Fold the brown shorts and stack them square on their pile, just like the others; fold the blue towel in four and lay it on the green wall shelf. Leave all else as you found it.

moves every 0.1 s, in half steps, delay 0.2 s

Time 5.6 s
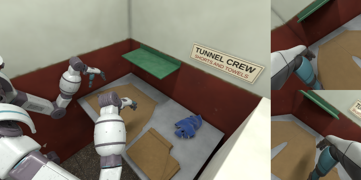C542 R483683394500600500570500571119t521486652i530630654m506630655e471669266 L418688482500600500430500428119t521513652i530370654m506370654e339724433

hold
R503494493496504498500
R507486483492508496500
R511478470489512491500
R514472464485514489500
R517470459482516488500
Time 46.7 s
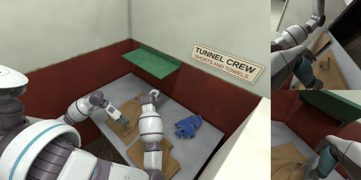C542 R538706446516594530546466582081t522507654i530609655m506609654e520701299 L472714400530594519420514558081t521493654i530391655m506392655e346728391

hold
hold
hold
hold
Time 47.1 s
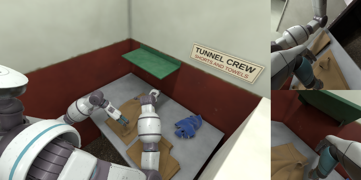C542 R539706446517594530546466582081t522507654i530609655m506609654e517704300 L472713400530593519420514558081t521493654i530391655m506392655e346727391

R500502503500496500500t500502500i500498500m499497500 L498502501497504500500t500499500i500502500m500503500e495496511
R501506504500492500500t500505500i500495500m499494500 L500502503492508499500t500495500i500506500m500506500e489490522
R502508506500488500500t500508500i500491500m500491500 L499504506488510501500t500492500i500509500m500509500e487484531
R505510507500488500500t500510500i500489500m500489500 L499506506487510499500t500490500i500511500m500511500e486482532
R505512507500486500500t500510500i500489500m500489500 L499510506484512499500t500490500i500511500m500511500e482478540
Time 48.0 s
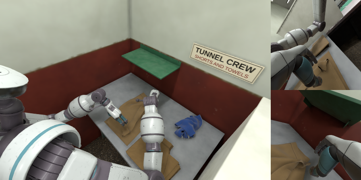C542 R539709448514594532535466587053t522520654i530594655m506594655e520701298 L472715400532595504427522565052t522480654i530407655m506407655e342722401

R503514508500482500500t500504499i500496499 L502516503480516499500t500500499i500502500m500502500
R504512509503482500500t500501500i500499500 L504518502480516499500t500499500i500501500m500501500
R504514509501484502500t499500500 L504520499483516500500t500493499i500504500m500502500
R504512509501484502500i500501500 L507520500483514500500t500499500i499500500m501500500
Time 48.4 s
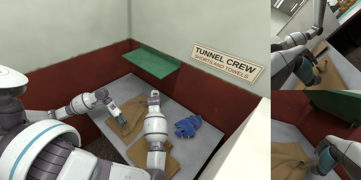C542 R539711450509594533524466591045t522525654i530590655m506590655e523697297 L473718401532594488435531569043t522475653i530412654m506411654e341718407

R503512508500484500500 L506520501484514499500t500499500i500501500m500501500
R503510508500484500500 L504520499486512500500t500501500i500498500m500499500
R503508508501486502500 L504518499486512500500
R505508507501488502500 L504516499488510501500t500499500
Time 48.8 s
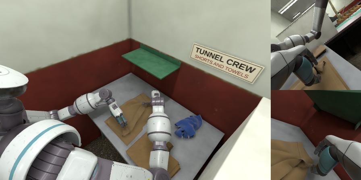C542 R540714452505594534513466593044t521525654i530590654m506590654e526694298 L474722400530591473443540572040t521473653i529413654m506412654e344718406

R501510504500492500500 L505516497490508500500
R501510504500496500500 L509508491
R500514503 L511504485
R500516503 L513500484
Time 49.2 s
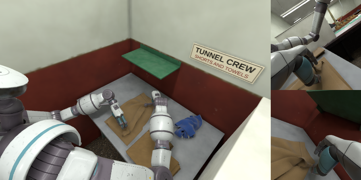C542 R540716454502594534505466594044t521525654i530590654m506590654e527692299 L474726399528589463448546572041t521473653i530412654m506411654e348719405

R500518503 L513502484
R500516503 L513500484
R500518503 L513500484
R500516503 L515500482
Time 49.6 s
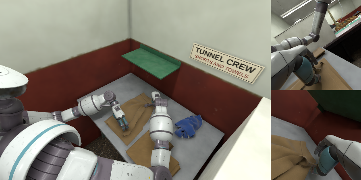C542 R540719454502594534504466594044t521525654i530590654m506590654e527693299 L477726396527588462449547572041t522472653i530412654m506411654e350719404

R500516503 L513500481
R500516503 L513500481
R500516503 L511500485
R500510503 L508500490
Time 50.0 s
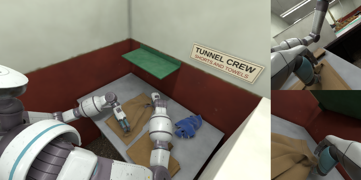C542 R540722455502594534504466594044t521525654i530590654m506590654e526694300 L479726393527588462448547572041t522472653i530412654m506411654e352720403

R500504500
hold
hold
Rt500503500i500499500m500498500 Lt500499500i500501500m500501500
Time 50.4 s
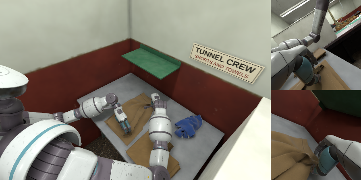C542 R540725455502594534504466594044t521525654i530590654m506590654e525695300 L481726390527588462448547572041t522472653i530412654m506411654e354720402

Rt500506500i500496500m500495500 Lt500496500i500504500m500505500
Rm500495500
Rt500506500i500496500m500495500 Lt500496500i500504500m500505500
Rt500505500i500496500m500495500 Lt500497500i500504500m500505500
Rt500505500i500496500m500495500 Lt500497500i500504500m500505500
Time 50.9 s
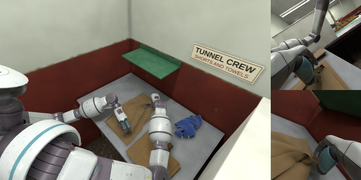C542 R540725455502594534504466594035t521530654i530587654m506586654e525695300 L481726390527588462448547572033t522469653i530415654m506415654e354720402

Rt500505500i500496500m500495500 Lt500497500i500504500m500505500
Rt500505500i500496500m500495500 Lt500497500i500504500m500505500
Rt500505500i500496500m500495500 Lt500497500i500504500m500505500
Rt500505500i500496500m500495500 Lt499497500i500504500m500505500
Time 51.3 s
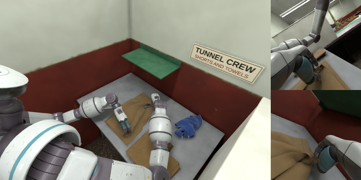C542 R540725455502594534504466594024t521536654i530582654m506580655e525695300 L481726390527588462448547572025t522466653i530420654m506421654e354720402

Rt500505500i500496500m500495500 Lt499496500i500505500m500505500
Rt500505500i500496500m500495500 Lt500496500i500505500m500505500
Rt500505500i500496500m500495500 Lt500496500i500505500m500505500
Rt500505500i500496500m500495500 Lt500496500i500505500m500505500
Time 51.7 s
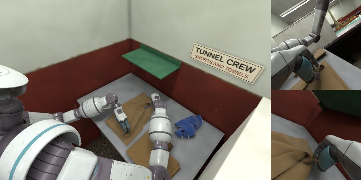C542 R540725455502594534504466594012t522542654i530577654m506574655e525695300 L481726390527588462448547572015t521462653i530425655m506427655e354720402

Rt500505500i500496500m500495500 Lt500496500i500505500m500505500
Rt500506500i500495500m500494500 Lt500496500i500505500m500505500
Rt500506499i500495500m500494499 Lt500496500i500505500m500505500
Rt500506499i500495500m500494499 Lt500496500i500505500m500505500
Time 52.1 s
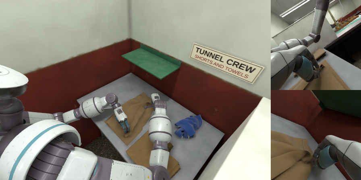C542 R540725455502594534504466594001t522548654i530572655m506568655e525695300 L481726390527588462448547572005t522458653i530431655m506433655e354720402

Rt500507499i500494500 Lt500496500i500506499
Rt500503499i500493499 Lt500496500i500505499m500503500
Ri500492499m500496499 Lt500495500
Rt500509497 Lt500495500
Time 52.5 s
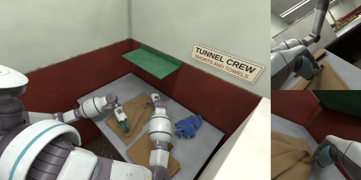C542 R540725455502594534504466594000t522549654i530570656m505564655e525695300 L481726390527588462448547572000t522454653i530436655m506438655e354720402

Rt501520493i499489495m501494497 Lt500494500
Rt503530489i499483492m501492495 Lt500493499
Rt503533487i499481491m501490495 Lt500493498i500505499m500502499
Lt502483494i499512496m500505497
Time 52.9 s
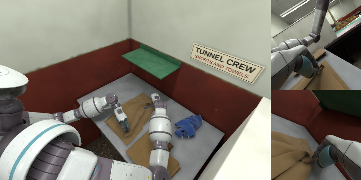C542 R540725455502594534504466594000t521548654i530567656m505563655e525695300 L481726390527588462448547572000t521451654i530436655m506440655e354720402

Lt503475489i499518492m501508495
Rm502491495 Lt503472488i498519492m501508495
hold
R501502502 Li495517492
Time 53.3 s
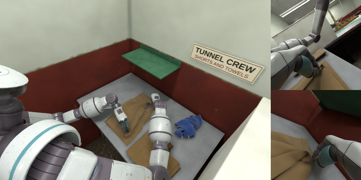C542 R540725455502594534504466594000t522550654i532567655m505562655e525695300 L481726390527588462448547572000t521448653i532438655m506441654e354720402

Li493511494
hold
Li496514494
R500502500 Li497516493
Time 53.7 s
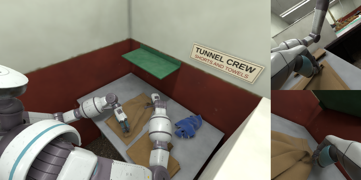C542 R540725455502594534504466594000t523550654i532567656m506562655e525695300 L481726390527588462448547572000t519444652i532440654m505440654e354720402

Lt505479491
Li493511495
hold
Li496513494
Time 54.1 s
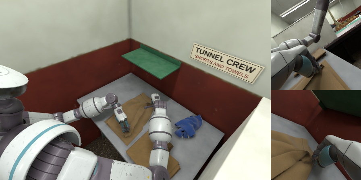C542 R540725455502594534504466594000t523550654i532567656m506562655e525695300 L481726390527588462448547572000t519443652i533443653m505439654e354720402

Li500515493
hold
hold
hold
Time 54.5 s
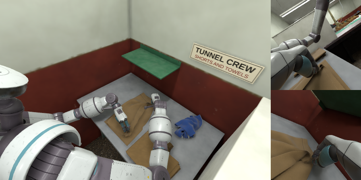C542 R540725455502594534504466594000t523550654i532567656m506562655e525695300 L481726390527588462448547572000t515443651i527440654m504437655e354720402

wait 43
R501496502 L502492499502500503500
R503494505 L500484497505498504500
R505490507 L501478494506496505500
R503490508 L500480493507496507500
R503486508 L501476492510496508500
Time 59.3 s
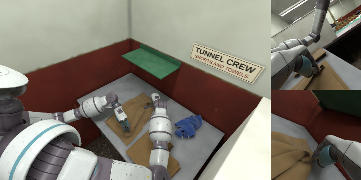C542 R540725456502594534504466594000t523550654i532567656m506562655e525695300 L481725390526589464447545572000t515443651i527440654m504437655e354719403

R503488508 L501476492510496508500
R505488507 L502476489510496508500
R506486508 L502478486510496508500
R506486508 L502480486509496506500
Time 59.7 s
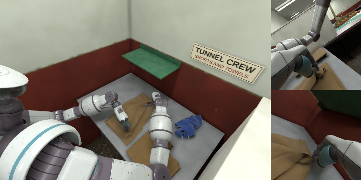C542 R541723457502594534504466594000t523550654i532567656m506562655e526694302 L481721389523592470443538573000t515443651i527440654m504437655e355717406

R503488508 L501482487507496507500t506506502i503495501m501498499
R502492506 L502486489506496505500t505506502
R503492505 L501490492506496505500t504507502i503495502m500498500
L500494493t503505501i502498501
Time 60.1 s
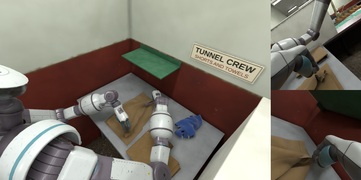C542 R542720459502594534504466594000t523550654i532567656m506562655e526693304 L482716386519596477439529574000t516443651i528440654m504436655e357715408

Lt502506501i502497501
Lt502506501m500499501
Lt502504500m500499500
hold
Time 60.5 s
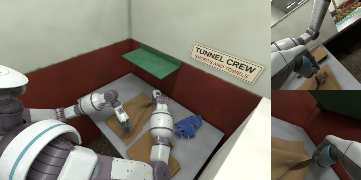C542 R542719460502594534504466594000t523550654i532567656m506562655e526693305 L482715385517597480437526573000t517444650i531439654m504435655e358714409

Lm500501499
Lt501491497i500507497m501504498
Lt503482493i499513494m501508496
Lt503479491i499514493m501508496
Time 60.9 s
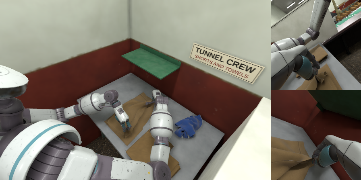C542 R542719460502594534504466594000t523550654i532567656m506562655e526693305 L482715385517597480437526573000t519447650i532435655m504434655e358714409

Lt502486494i498508496m501506497
Lt501496498i498501500m501503499
Lt500505502i498495503m501500500
Lt500507502i499495502
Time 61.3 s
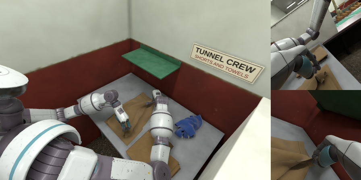C542 R542719460502594534504466594000t523550654i532567656m506562655e526693305 L482715385517597480437526573000t519440648i534441652m504436654e358714409

Li500496502m500499500
hold
Lt500505501
Lt499503501
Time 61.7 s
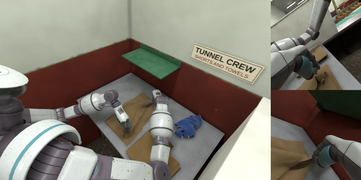C542 R542719460502594534504466594000t523550654i532567656m506562655e526693305 L482715385517597480437526573000t519444649i533436655m505435655e358714409

Lt499498500i499503499m500502500
Lt501488496i498509496m500505498
Lt503479492i498515493m501508496
Lt503481492i498512494
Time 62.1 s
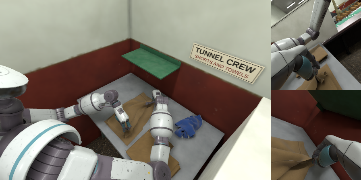C542 R542719460502594534504466594000t523550654i532567656m506562655e526693305 L482715385517597480437526573000t518447650i533436655m505435655e358714409

Lt502490496i498505497m501504498
Lt501500500i498498501m500502499
Lt500506502i499494502m500500501
hold
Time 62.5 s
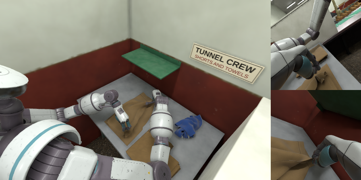C542 R542719460502594534504466594000t523550654i532567656m506562655e526693305 L482715385517597480437526573000t518442649i533442653m504435655e358714409

Li500497501m500501500
hold
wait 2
Lm501501499
hold
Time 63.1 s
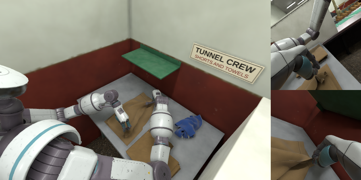C542 R542719460502594534504466594000t523550654i532567656m506562655e526693305 L482715385517597480437526573000t518446650i533436655m504435655e358714409

hold
Li499501500
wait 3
Lt499500501
hold
hold
Li500501500
hold
Li499502499
hold
